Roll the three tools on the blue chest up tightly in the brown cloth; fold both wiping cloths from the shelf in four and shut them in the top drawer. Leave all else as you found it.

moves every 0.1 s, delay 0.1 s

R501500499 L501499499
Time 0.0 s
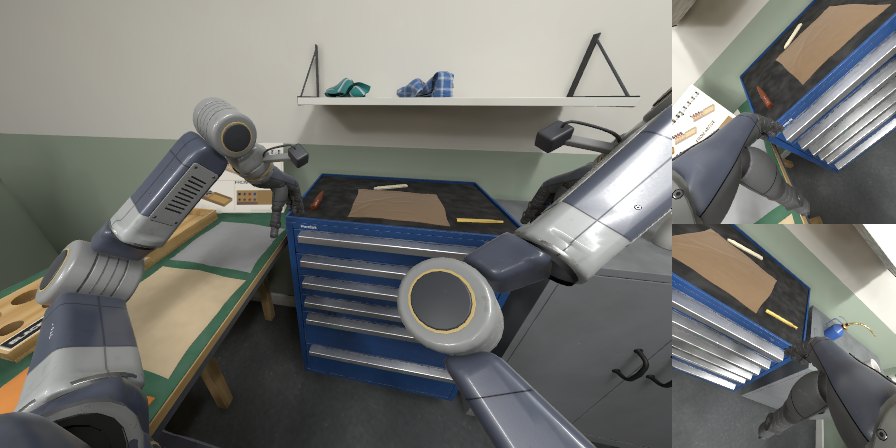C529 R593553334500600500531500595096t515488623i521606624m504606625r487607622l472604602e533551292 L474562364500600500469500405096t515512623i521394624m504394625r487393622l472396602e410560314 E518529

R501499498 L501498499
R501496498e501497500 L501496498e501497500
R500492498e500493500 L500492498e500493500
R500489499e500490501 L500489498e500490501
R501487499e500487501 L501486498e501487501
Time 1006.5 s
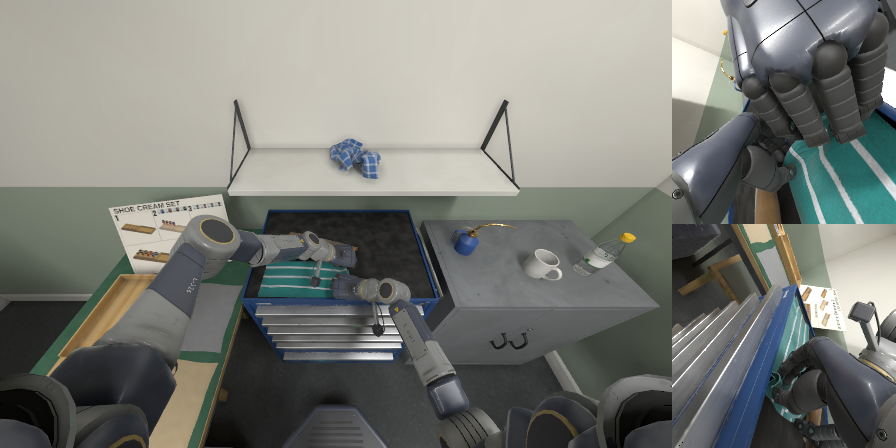C546 R506681344493586551401489504007t514534625i521556625m504556626r487556622l472556610e560637248 L509681370504593538400502504009t515467624i521440626m504444625r487447622l472444609e441582314 E500546

R497501499t501507500i500494500m500494500r500495500l500494500 L496500499t500496500i500506500m500505500r500505499l501506500
Rt501508499i500494499m500494499r500495500 Lt500495500i500506500m500506500l501505500
Rt501504498i500493498m500495499r500495500 Lt500497500i500507499m500507499
Rt502513496m500497498 Lt500498499i500509498
R499502499t502520494i499490497m500496498 Lt500491498i500507498m500504498
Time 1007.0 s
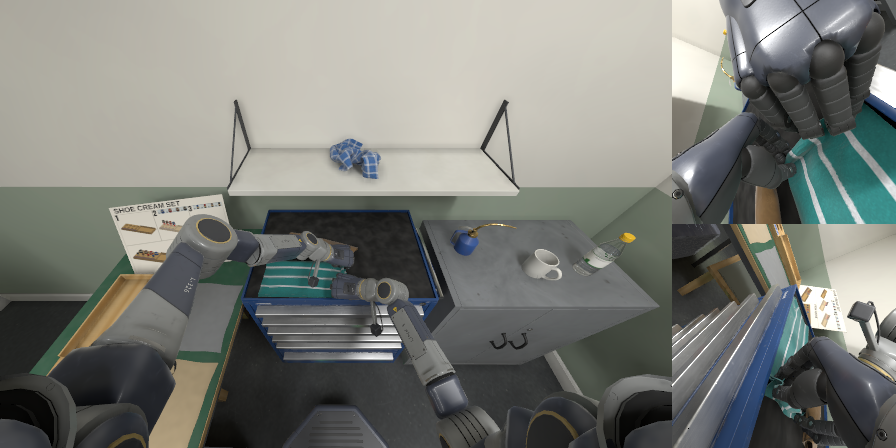C546 R506681345493586551401489503002t514534626i521552626m504549626r487548622l472549610e560636248 L508681370504593538400502504005t515468626i521445627m504449627r487453621l473451610e441582314 E500546

Rt503526491i499488495m500495497 Lt501483496i499509497m500505497
Rt503524492 Lt502477493i499512495m501506496
L499501500t502475491i498512495m501507496
Lt502476492
Lt501477492
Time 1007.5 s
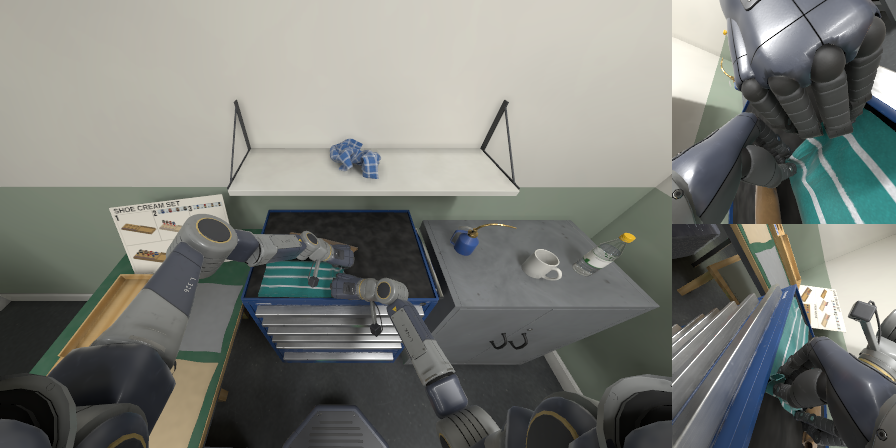C546 R505681345493586551401489503000t515539625i521553626m503549626r487547622l472549610e560636248 L508681370504593538400502504000t516465625i521451625m504452625r487453621l473451610e441582314 E500546

R500502498
Rt502523491i499486495 Lt502475491i500510496m500506498
R499500498t502524490i498485494m502494497 L499500499t502474490i500511495
R498498498t502525490i498485494 L499498499t502473490
R497496498i498485494m501493497 L498495500i498512495
R497492498 L496492500m502506497
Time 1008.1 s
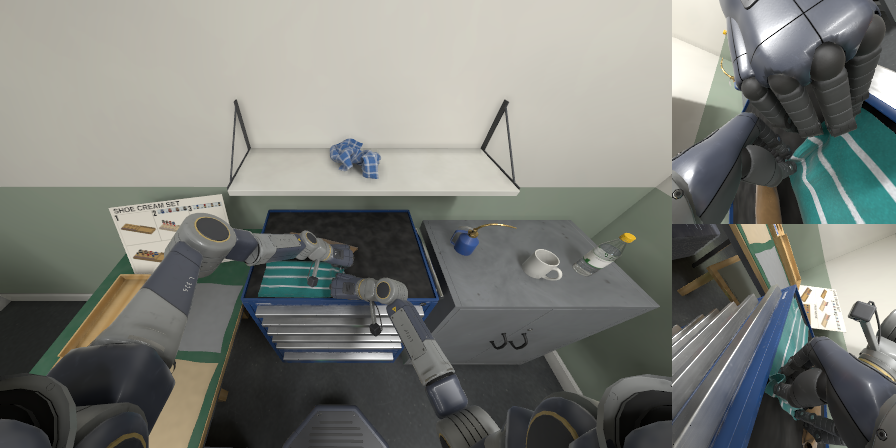C546 R505680344493586551401490503000t515540625i520553626m504550626r487547622l472549610e560636248 L507680370503593537400502504000t517463625i522449626m503453625r487453621l473451610e440580314 E500546

R496490498 L495489499
R495489498m501493496 L495488499
R495489498t503524490 L495489499
R496490499 L496490500
R497493499i499484494 L497493500
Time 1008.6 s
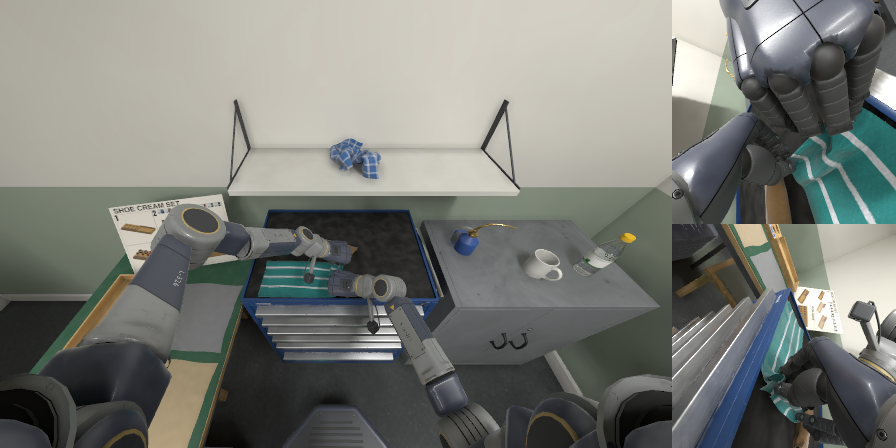C546 R503675344493586551401490503000t514541625i521554627m503549625r487547622l472549610e560636249 L505675370504593538400502504000t516463625i519448626m504453625r487453621l473451610e436575314 E500546

R499496499 L498495500
R499497498
L500498499
hold
R500500498
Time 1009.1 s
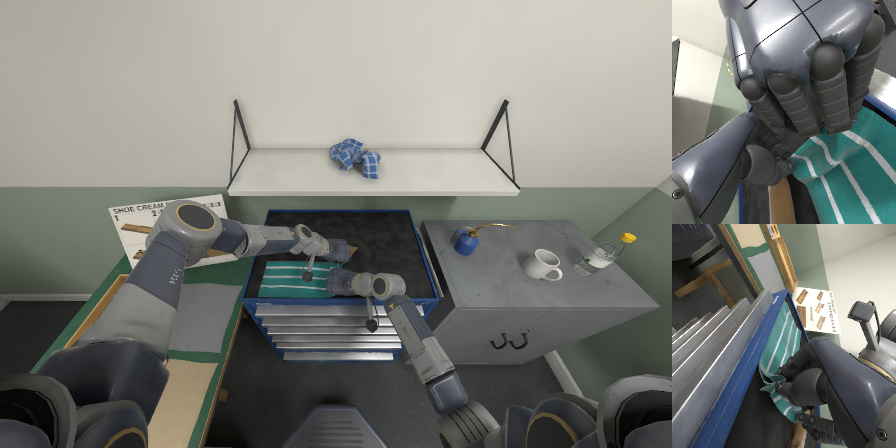C546 R502674344493586551401490503000t513543624i522554627m504547624r487547622l472549610e561636249 L504674370503593537400502504000t516463625i519448626m504453625r487453621l473451610e436574314 E500546

hold
R498498498 L498498500
R496495498500500499500 L495495500
R492491499 L491491500500500499500
R488488498500500498500 L487488499500500498500
R485485498 L483485499501500498500
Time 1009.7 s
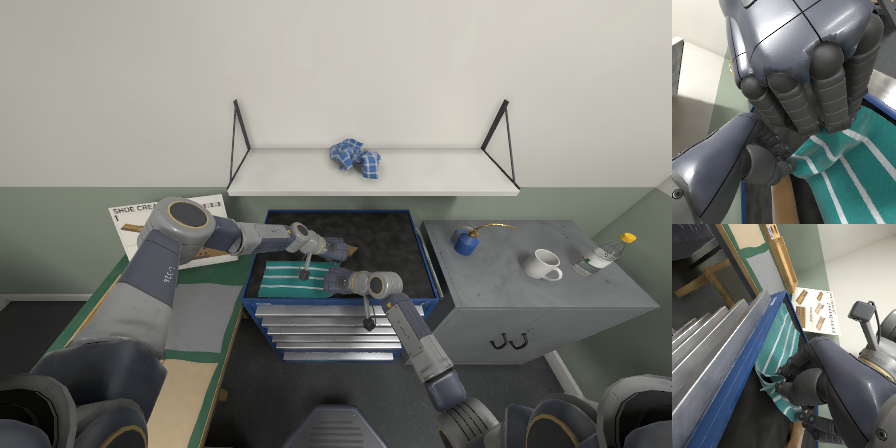C546 R499670344494586551400492503000t513543624i522554627m504547624r487547622l472549610e561636251 L501670370505593537400504504000t516463625i519448626m504453625r487453621l473451610e431572314 E500546

R482482498500500498500 L481483500501500498500
R482481498500500498500 L482482500500500498500
R483482499500500498500 L483482499499500498500
R483483499500500498500 L483482499500500498500
R482484499500500498500 L482484499500500498500
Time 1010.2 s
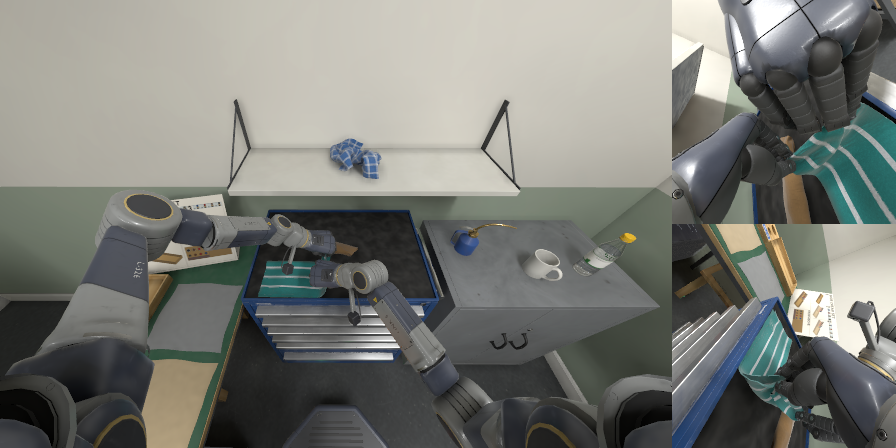C546 R489661344498586550400495504000t514543624i522554627m504546624r487547622l472549610e561634260 L491661370508592538400507503000t516463625i519448626m504453625r487453621l473451610e420566311 E500546

R481485498500500498500 L481485499500500498500
R480485498500500498500 L480486499500500497500
R479487499500500498500 L479486499500501497500
R479489499500500498500 L479488499500500497500
R478493498500500498500e493491522 L478493499500500497500
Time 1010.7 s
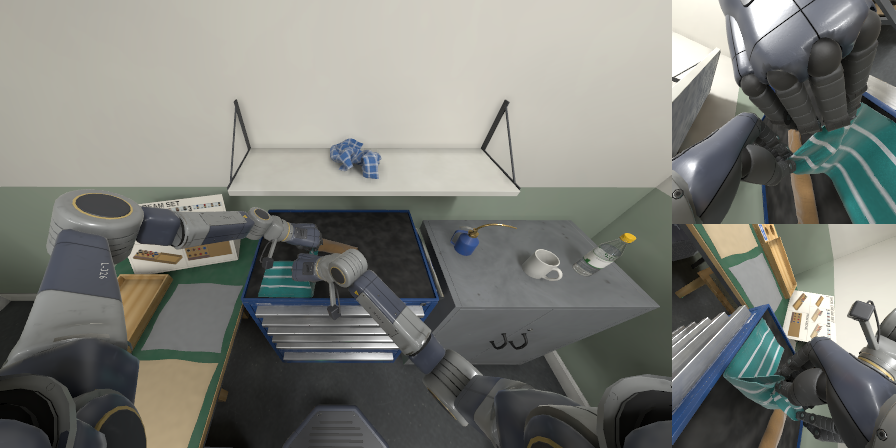C546 R478654344502586550400500504000t514543624i522554627m504546624r487547622l472549610e558631271 L480654370513592538401513504000t516463625i519448626m504453625r487453621l473451610e410562305 E500546

R477497498500500497500 L477497499500500498500
R477502499500500497500 L477502499500500498500
R478506499501500498500 L477506499500500497500
R479509498501500498500 L478509499500500497500
R479510498500499498500 L479510499500500497500
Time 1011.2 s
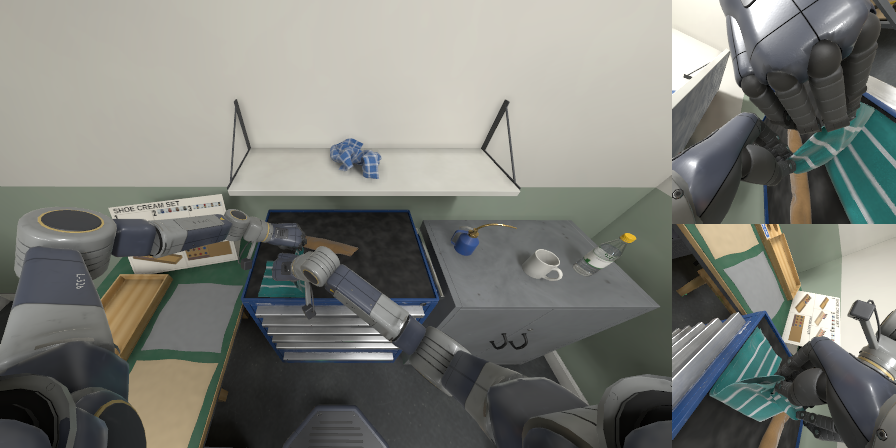C546 R465656344507586551400505504000t514543624i522554627m504546624r487547622l472549610e552626280 L467655370518591538402518504000t516463625i519448626m504453625r487453621l473451610e403567300 E500546

R480512499500499498500 L480512499500500498500
R481513499500500498500 L481514499500500498500
R483514499500500498500 L482515499500500498500
R484515498500500498500 L483515499500500498500
R485516498500500498500 L484516499500500498500
